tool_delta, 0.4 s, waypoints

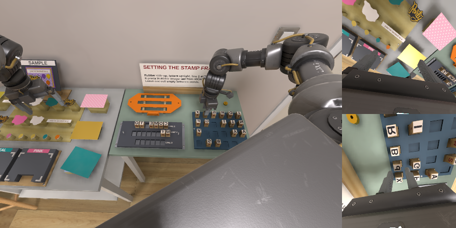R 179 653 475, 0 100 0, 8 0 -100, 33. L -517 512 389, 0 100 0, 92 0 39, 110. Base. Head -28 55. Camera 718, 0 82 57, 100 0 0

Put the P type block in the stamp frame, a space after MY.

R507496501500500512500 L500500500 B500500500
